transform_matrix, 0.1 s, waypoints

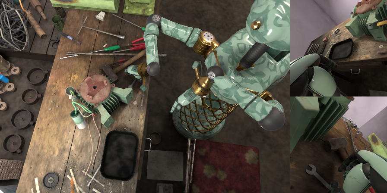R 374 -305 39, 0 0 -100, 35 -94 0, 12, tips 14 22 91, 14 57 91, 5 37 62. L 326 -40 189, 0 0 -100, -100 0 0, 61, tips 13 11 103, 13 -89 104, 5 -37 63. Camera 594 68 1023, -19 -25 -95, -79 61 0
right matrix: 0.937 0.350 -0.001 0.374 0.350 -0.937 0.003 -0.305 0.001 -0.003 -1.000 0.039; gripper: 0.012; thumb: 0.014 0.022 0.091; index: 0.014 0.057 0.091; middle: 0.005 0.037 0.062
left matrix: 0.000 -1.000 -0.002 0.326 -1.000 0.000 0.001 -0.040 -0.001 0.002 -1.000 0.189; gripper: 0.061; thumb: 0.013 0.011 0.103; index: 0.013 -0.089 0.104; middle: 0.005 -0.037 0.063

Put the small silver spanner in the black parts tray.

right matrix: 0.936 0.352 0.000 0.373 0.352 -0.936 0.004 -0.305 0.002 -0.004 -1.000 0.025; index: 0.014 0.056 0.091
left matrix: 0.000 -1.000 -0.001 0.327 -1.000 0.000 0.000 -0.040 0.000 0.001 -1.000 0.189; thumb: 0.013 0.010 0.103; index: 0.014 -0.089 0.104
